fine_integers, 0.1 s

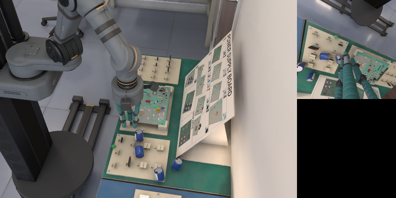R 480 -154 877, -1 1 -100, -92 40 1, 27. Base. Camera 655 -861 1775, -10 67 -73, 99 15 0
47978,-15435,87657,17161,-26309,-200,2698,0,0,0

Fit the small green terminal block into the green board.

47214,-16365,87657,15027,-27545,-82,2699,2,5,1
